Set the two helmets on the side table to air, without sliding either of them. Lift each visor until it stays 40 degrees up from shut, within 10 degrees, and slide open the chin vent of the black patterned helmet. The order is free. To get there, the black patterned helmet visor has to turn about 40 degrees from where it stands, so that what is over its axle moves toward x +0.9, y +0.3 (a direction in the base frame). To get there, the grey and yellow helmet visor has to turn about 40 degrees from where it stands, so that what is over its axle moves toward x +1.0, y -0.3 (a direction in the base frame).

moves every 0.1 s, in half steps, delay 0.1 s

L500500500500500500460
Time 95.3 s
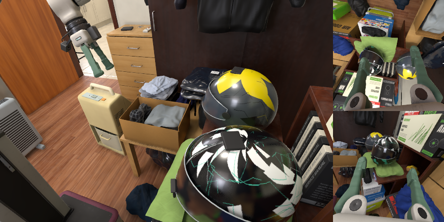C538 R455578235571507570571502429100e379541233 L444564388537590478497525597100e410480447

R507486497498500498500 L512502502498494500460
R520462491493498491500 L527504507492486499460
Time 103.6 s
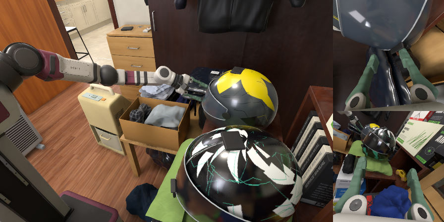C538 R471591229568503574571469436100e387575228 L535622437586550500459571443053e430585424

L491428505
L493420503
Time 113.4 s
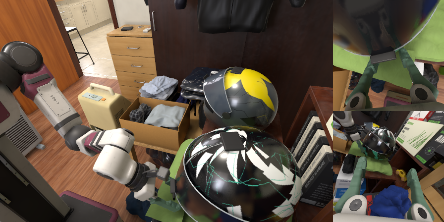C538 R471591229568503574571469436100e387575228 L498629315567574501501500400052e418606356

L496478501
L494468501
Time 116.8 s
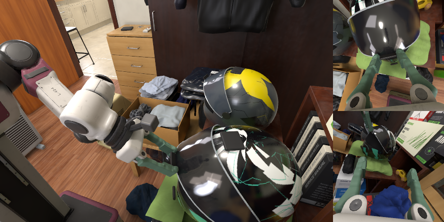C538 R471591229568503574571469436100e387575228 L497589316572570500500500400039e433593352

hold
L500500500500500500540
L500500500500500500540
L500500500500500500540
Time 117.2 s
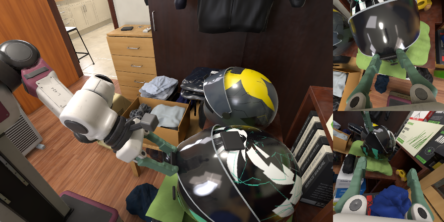C538 R471591229568503574571469436100e387575228 L497589316572570500500500400039e433593352

L500500500500500500540
L500500500500500500540
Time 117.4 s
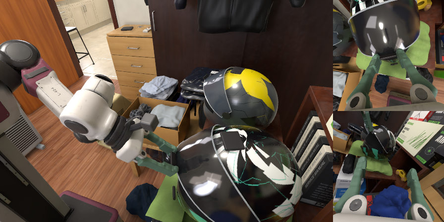C538 R471591229568503574571469436100e387575228 L497589316572570500500500400043e433593352

L500500500500500500540
L500500500500500500540
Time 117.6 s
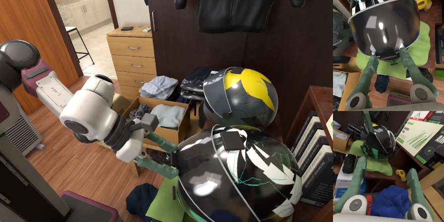C538 R471591229568503574571469436100e387575228 L497589316572570500500500400059e433593352

L500500500500500500537
hold
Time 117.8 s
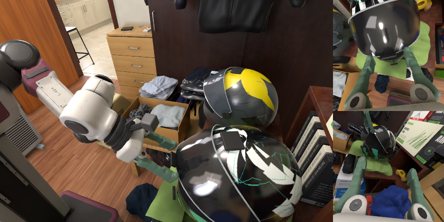C538 R471591229568503574571469436100e387575228 L497589316572570500500500400077e433593352

hold
hold
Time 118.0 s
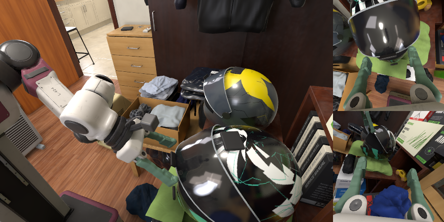C538 R471591229568503574571469436100e387575228 L497589316572570500500500400095e433593352

hold
L493502503
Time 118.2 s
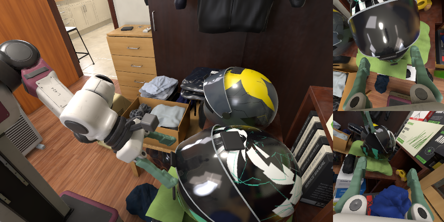C538 R471591229568503574571469436100e387575228 L497589316572570500500500400100e433593352

L485502506
L470504507
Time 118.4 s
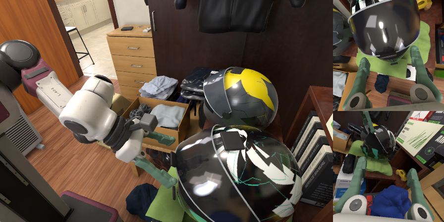C538 R471591229568503574571469436100e387575228 L497589316572570500500500400100e432594352

L458506511
L451508514
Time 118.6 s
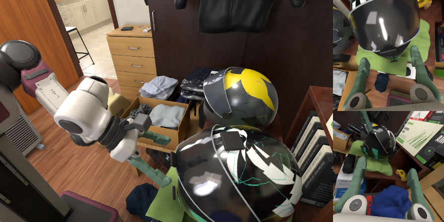C538 R471591229568503574571469436100e387575228 L493590317572570500500500400100e429596351

L455508513
L470504509
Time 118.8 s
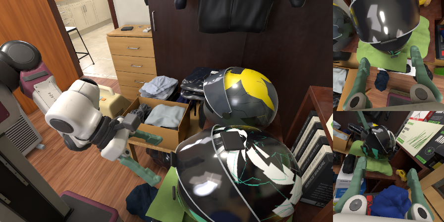C538 R471591229568503574571469436100e387575228 L487591318572570500500500400100e424599349

L487502504
L498502502
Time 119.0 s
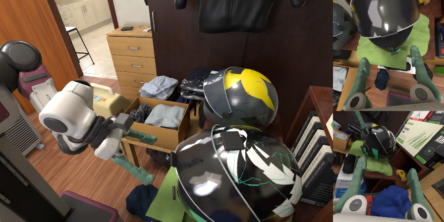C538 R471591229568503574571469436100e387575228 L485591319572570500500500400100e420601347

hold
hold
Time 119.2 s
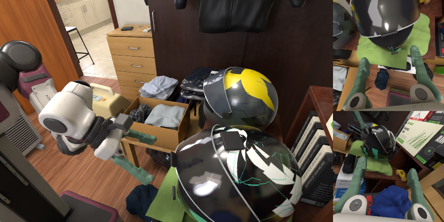C538 R471591229568503574571469436100e387575228 L485591319572570500500500400100e419601347

hold
hold
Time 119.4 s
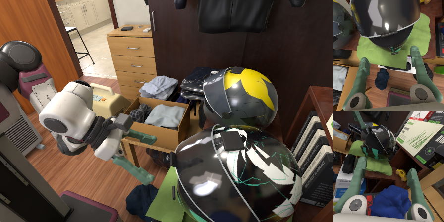C538 R471591229568503574571469436100e387575228 L485591319572570500500500400100e419601347

hold
hold
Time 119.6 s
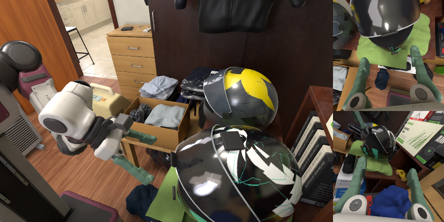C538 R471591229568503574571469436100e387575228 L485591319572570500500500400100e419601347

hold
hold
